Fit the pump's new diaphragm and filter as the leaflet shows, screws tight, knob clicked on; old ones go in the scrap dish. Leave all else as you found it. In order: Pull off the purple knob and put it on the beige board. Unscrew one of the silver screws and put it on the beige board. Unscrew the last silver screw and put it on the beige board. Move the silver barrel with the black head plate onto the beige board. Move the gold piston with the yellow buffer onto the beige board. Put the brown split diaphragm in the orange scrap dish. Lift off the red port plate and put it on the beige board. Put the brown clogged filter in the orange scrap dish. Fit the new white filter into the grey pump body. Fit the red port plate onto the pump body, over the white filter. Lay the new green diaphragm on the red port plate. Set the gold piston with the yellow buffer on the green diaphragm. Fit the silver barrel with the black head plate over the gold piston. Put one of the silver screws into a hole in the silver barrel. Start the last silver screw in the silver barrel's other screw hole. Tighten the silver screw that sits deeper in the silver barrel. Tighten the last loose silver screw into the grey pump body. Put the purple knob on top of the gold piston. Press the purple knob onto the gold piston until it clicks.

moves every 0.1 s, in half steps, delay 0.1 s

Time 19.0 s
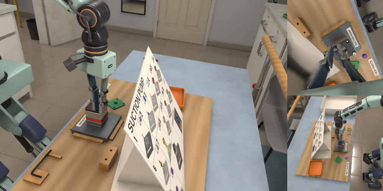C533 R471614403500600500421500562014e397502423

R500500500501620503500
R500500500500618500500
R500500500500618500500
R500500500502618501500
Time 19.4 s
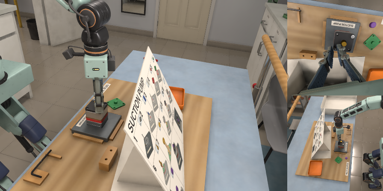C533 R471614403500600500499500600014e398501427

R500500500501620503500
R500500500501620503500
R500500500500618500500
R500500500500620500500
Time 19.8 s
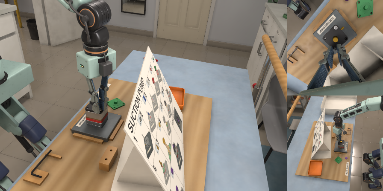C533 R472614403500600500578500563014e400502430

R500500500500620500500
R500502500502618501500
R500500500502620501500
R500500500501620503500
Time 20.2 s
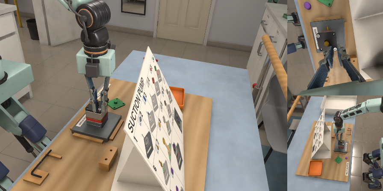C533 R471614403500600500598500478014e401502434

R500500500499618502500
R500500500500618500500
R500500500500620500500
R500502500502612501500
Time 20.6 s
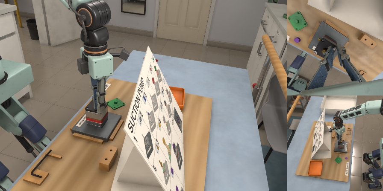C533 R471614403500600500544500410014e402502439

R500500500500570500500
hold
R500500500500502500500
hold
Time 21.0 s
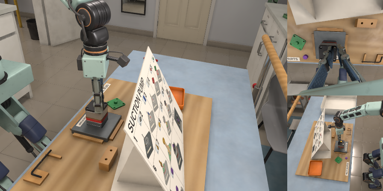C533 R471614403500600500503500400014e404503442

R501500498500496500486
R500500500500482500500
R500500500500462500500
R499500497500428500500
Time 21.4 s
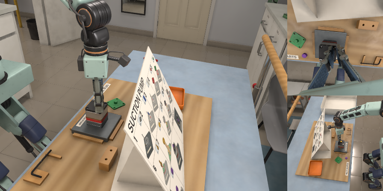C533 R471614403500600500512500401009e404503441

R499500497498396499500
R499500497498382499500
R499500497498380499500
R499500497500380500500
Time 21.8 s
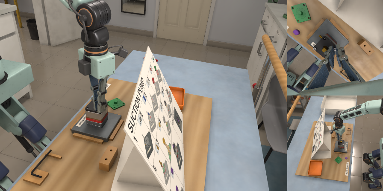C533 R471614403500600500578500437008e402502438

R499500497500382500500
R499500497498380499500
R498500499499382497500
R498500499500380500500
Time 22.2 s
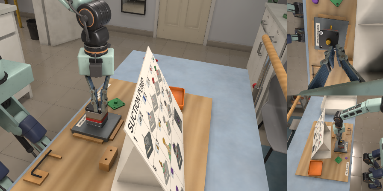C533 R471614403501600500595499532008e400501433

R498500499500380500500
R498500499498380499500
R498500499498380499500
R498500499500380500500
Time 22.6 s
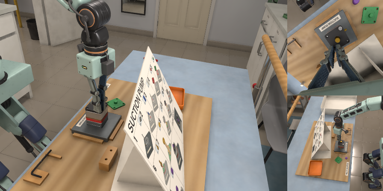C533 R472614403500600500544500590008e399501430

R498500499500380500500
R498500499498382499500
R498500499498380499500
R498500499500380500500
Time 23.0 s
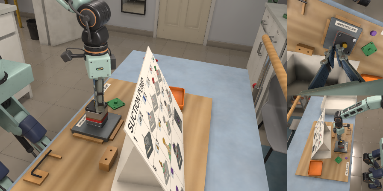C533 R472614403500600500447500585008e398502425

R498500499500382500500
R498500499498382499500
R498500499498380499500
R498500499498380499500
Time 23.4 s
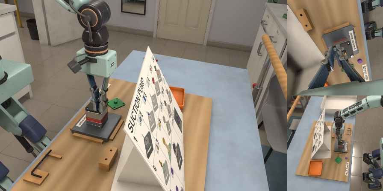C533 R472614403500600500403500523008e397502422

R498500499500382500500
R498500499500382500500
R498500499501390498500
R498500499501430498500
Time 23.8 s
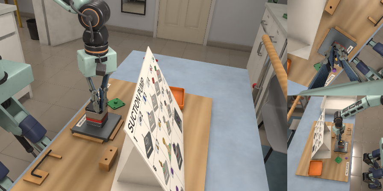C533 R472614403500600500421500439008e395503417

hold
hold
hold
R498500499499518502510
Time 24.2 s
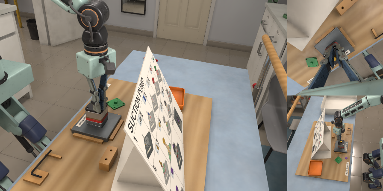C533 R472614403500600500436500424008e395503416

R498500499499540502506
R498500499500576500500
R502500501500604500500
R502500501499618502500
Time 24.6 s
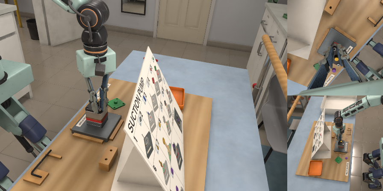C533 R471614403500600500410500456014e395502417

R502500501502620501500
R500500500502620501500
R500500500502618501500
R502500501499620502500
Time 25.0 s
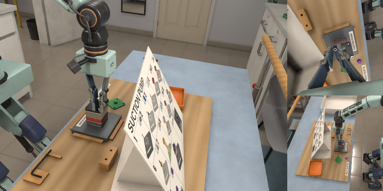C533 R471614403500600500410500543014e397502422

R500500500499620502500
R500500500502620501500
R498500499502620501500
R500500500502618501500
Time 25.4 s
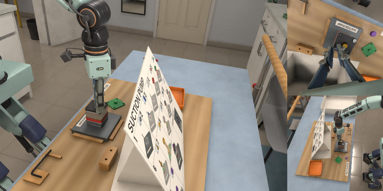C533 R471614403500600500477500597014e398502426

R501500503500620500500
R500500500499620502500
R500500500501618503500
R500502500502620501500
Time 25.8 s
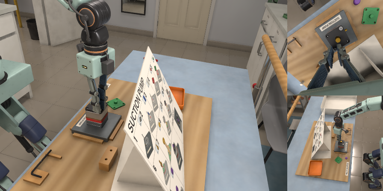C533 R471613403500600500562500579014e399501430

R498502499500620500500
R500500500500618500500
R500498500502618501500
R500500500502620501500
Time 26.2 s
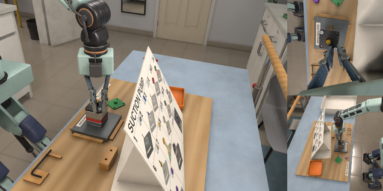C533 R471614403500600500599500490014e401502435

R500500500500620500500
R500500500499618502500
R500500500502618501500
R501502498502620501500
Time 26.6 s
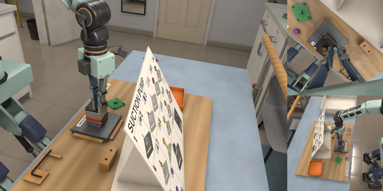C533 R471614403500600500563500422014e402502438

R500502500500610500500
R502500501500568500500
R500498500500526500500
hold
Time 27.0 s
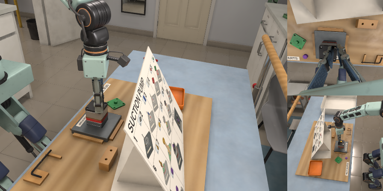C533 R471614403500600500503500400014e404503442

hold
R500500500500482500486
R500500500500458500500
R500500500500424500500
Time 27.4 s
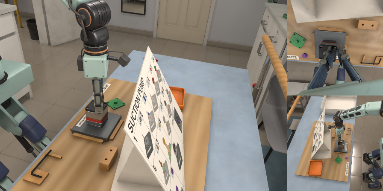C533 R471614403500600500512500401012e404503442

R499500497498398499500
R501500498498384499500
R501500498498380499500
R501500498500380500500
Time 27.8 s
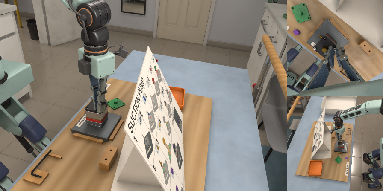C533 R471614403500600500577500437008e402502438

R499500497500382500500
R498500499499380497500
R498500499499382497500
R500500500500382500500
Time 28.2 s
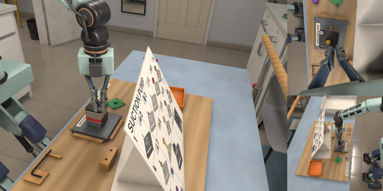C533 R471614403501600500598499522008e401501434

R500500500499382502500
R498500499498380499500
R498500499499380497500
R498500499500380500500
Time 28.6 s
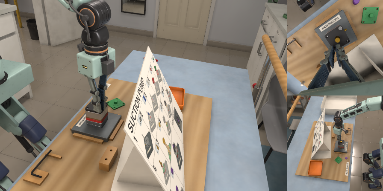C533 R472614403500600500544500590008e399501430

R498500499500380500500
R498500499500382500500
R498500499498382499500
R498500499498382499500
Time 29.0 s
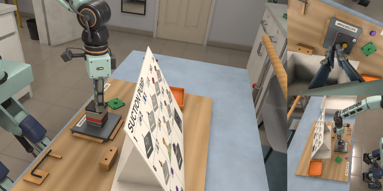C533 R472614403500600500457500590008e398502426

R498502499498382499500
R498502499500380500500
R498502499500380500500
R498502499500382500500
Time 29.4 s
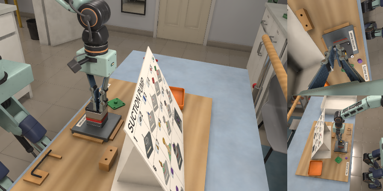C533 R472614403500600500403500523008e397502422

R498502499498382499500
R498502499499382497500
R498502499500388500500
R498502499500430500500
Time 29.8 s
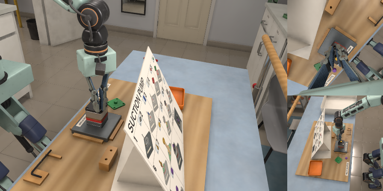C533 R472613403500600500421500438008e395502418

hold
hold
hold
R498500499500518500510
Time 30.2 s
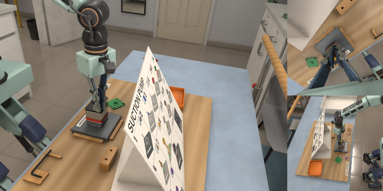C533 R472613403500600500435500424008e395503416

R498500499500540500506
R498500499501576503500
R502502501502604501500
R503500499500618500500
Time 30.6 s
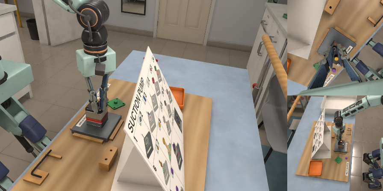C533 R471614403500600500410500456014e395502418

R502500501500620500500
R502500501501618503500
R500500500501620503500
R500500500502620501500
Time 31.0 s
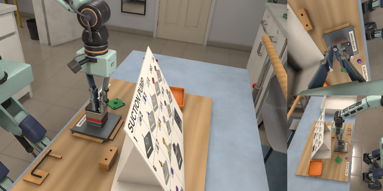C533 R472613403500600500409500542014e397502422

R499500502500620500500
R500500500499620502500
R500500500502618501500
R500500500502618501500
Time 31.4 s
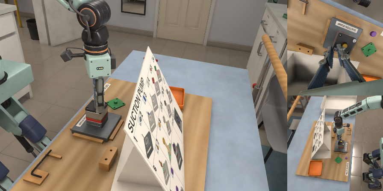C533 R472613403500600500477500597014e398501426

R500500500500620500500
R500500500499620502500
R500500500502618501500
R500500500502618501500
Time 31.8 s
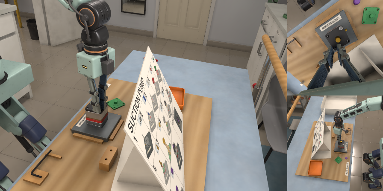C533 R471613403500600500562500579014e399501430

R500500500502620501500
R500500500500618500500
R500502500499620502500
R500500500501620503500
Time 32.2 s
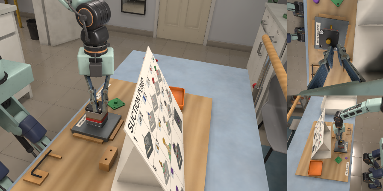C533 R471613403500600500600500501014e401501434

R500500500502620501500
R498500499500618500500
R500502500500618500500
R503502499500618500500
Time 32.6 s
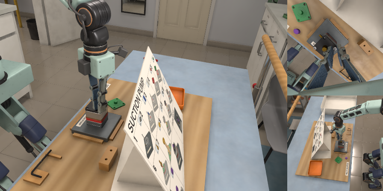C533 R471613403500600500563500422014e402502438

R501500498499612502500
R500498500500570500500
R500500500500524500500
hold
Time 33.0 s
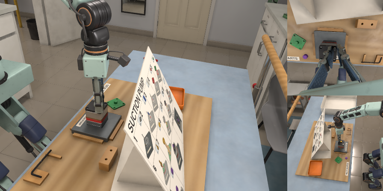C533 R471613403500600500503500400014e404503442

hold
R500500500500482500486
R500500500500460500500
R500500500500426500500
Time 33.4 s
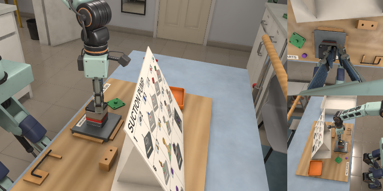C533 R471614403500600500517500401010e404503441

R499498497498396499500
R499498497499382497500
R499498497501380498500
R499498497500382500500
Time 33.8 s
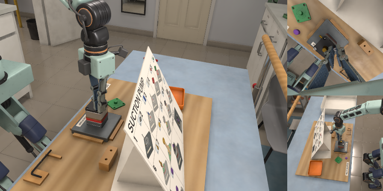C533 R471614403501600500578500437008e402502438

R499498497498382499500
R499498497498382499500
R499498497498382499500
R499498497498382499500
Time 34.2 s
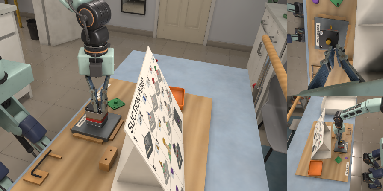C533 R471614403500600500598500521008e401502434

R498498499498380499500
R498498499500380500500
R498498499500382500500
R498498499501380498500
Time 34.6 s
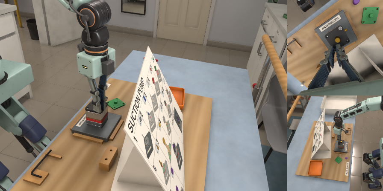C533 R471614403500600500545500590008e399501430

R498498499499380497500
R498500499498382499500
R498500499498380499500
R498500499500382500500
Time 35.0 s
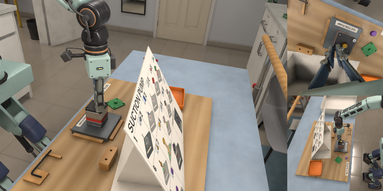C533 R471614403500600500457500590008e398501426

R498500499500380500500
R498500499498380499500
R498500499498382499500
R498500499498382499500
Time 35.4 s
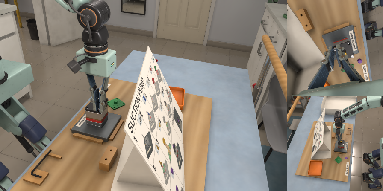C533 R472614403500600500403500522008e397502422

R498500499500382500500
R498500499500380500500
R498500499498388499500
R498500499498430499500
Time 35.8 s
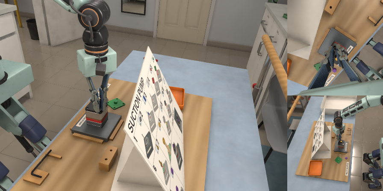C533 R472614403500600500421500438008e395502418

R498500499500476500500
hold
hold
R498498499500518500510
